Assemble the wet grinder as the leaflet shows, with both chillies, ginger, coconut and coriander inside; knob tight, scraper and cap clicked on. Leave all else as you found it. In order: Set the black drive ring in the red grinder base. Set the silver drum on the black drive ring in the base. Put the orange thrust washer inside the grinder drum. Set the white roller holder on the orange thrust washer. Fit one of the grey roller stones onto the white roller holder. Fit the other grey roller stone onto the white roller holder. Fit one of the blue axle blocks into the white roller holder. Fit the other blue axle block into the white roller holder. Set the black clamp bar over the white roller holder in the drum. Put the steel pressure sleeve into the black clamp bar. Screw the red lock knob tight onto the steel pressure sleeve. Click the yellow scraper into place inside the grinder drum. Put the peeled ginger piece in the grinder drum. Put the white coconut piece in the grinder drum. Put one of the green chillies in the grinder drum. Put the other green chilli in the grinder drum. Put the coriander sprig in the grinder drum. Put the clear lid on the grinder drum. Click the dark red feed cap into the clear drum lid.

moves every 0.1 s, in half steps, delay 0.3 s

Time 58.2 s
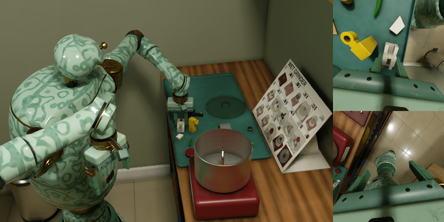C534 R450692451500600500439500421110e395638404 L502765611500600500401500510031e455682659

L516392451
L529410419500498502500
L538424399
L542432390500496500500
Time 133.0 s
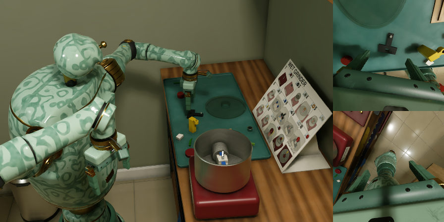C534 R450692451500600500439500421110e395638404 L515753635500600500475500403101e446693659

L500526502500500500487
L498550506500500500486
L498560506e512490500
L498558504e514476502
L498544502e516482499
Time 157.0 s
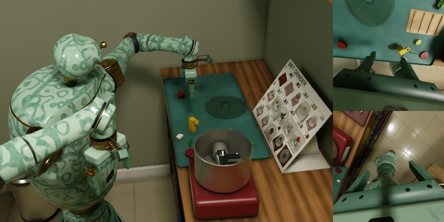C534 R450692451500600500439500421110e395638404 L516731623505600499501499400068e450686660

L468542627500460504500e460516499
L470542623500462504500e470516497
L472540617502462502500e480516497
L477540589502470502500
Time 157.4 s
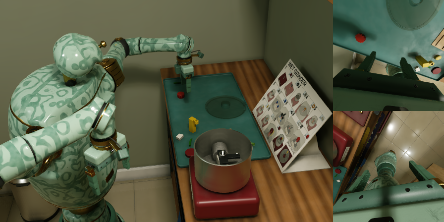C534 R450692451500600500439500421110e395637404 L510740650503600500529499404068e437691661

L484542553502484502500
L495530524502494500500
hold
hold
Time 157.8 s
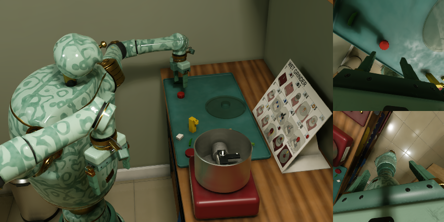C534 R450692452500600500439500421110e395637404 L505748673500600499553499415068e433694660

hold
L500502500502498500494
L500510500500490500500
L500520502500484500490
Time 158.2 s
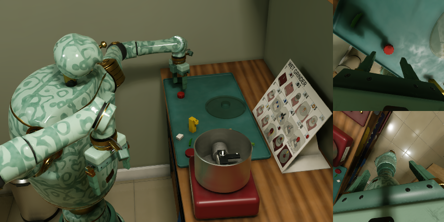C534 R450692451500600500439500421110e395638404 L504752676500600500555500416068e433695660

L502532504500478500500e504510498
L502542502500478500500e506512498
L502546500500484500500e506512498
L500546500e506512498
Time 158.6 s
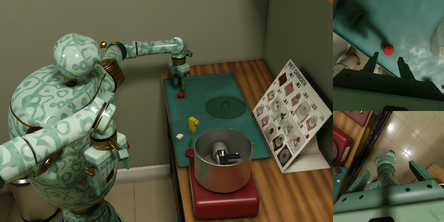C534 R450692451500600500439500421110e395637404 L504754676500600500560500420054e433695660

L500536500
L498526500
hold
hold
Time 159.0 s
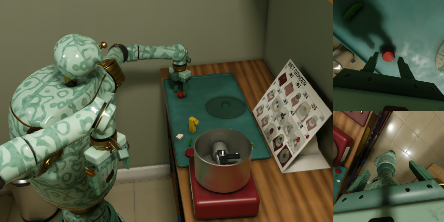C534 R450692451500600500439500421110e395638404 L505764676500600500569500427054e435698659

L500500498
L500500500500500500472
L500500500
hold
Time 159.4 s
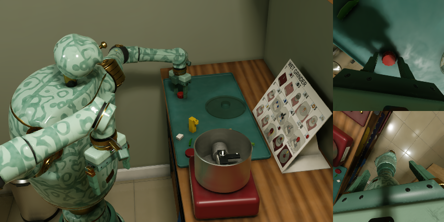C534 R450692451500600500439500421110e395638404 L505767676500600500569500427054e435698659

hold
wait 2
L502472490
L503446474e490488502
L510438438e496482504
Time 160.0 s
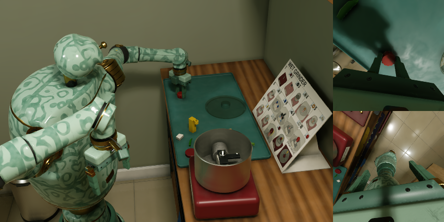C534 R450692451500600500439500421110e395638404 L505767676500600500569500427035e435698659

L517444405e504480504
L522450387500502502500e518474505
L522450381e528470505
L520452379498502502500e538474503
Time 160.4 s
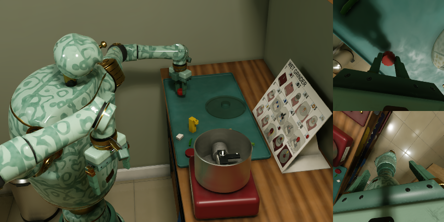C534 R450692451500600500439500421110e395638404 L506759670501600500569499427035e433696660

L522448381498502502500e550476500
L522450381e562474498
L522452381500504500500e570474494
L524452381e580474487
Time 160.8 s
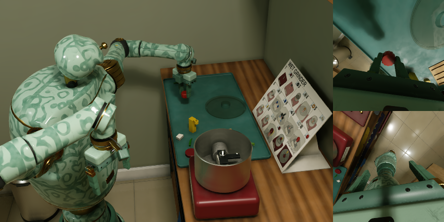C534 R450692451500600500439500421110e395638405 L510749645501600501568500427035e438691661

L524450381e587474479
L522450381498502502500e593472471
L522450381e597468463
L522450381500502500500e598464451
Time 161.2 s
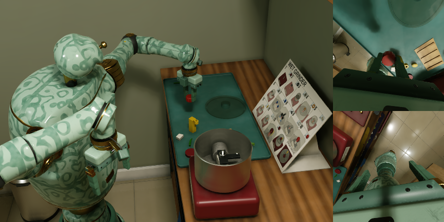C534 R450692451500600500439500421110e395638404 L515738620501600501567500426035e452685659

L522450381500502500500e598462443
L522450381
L524450381498502500500
L524450381
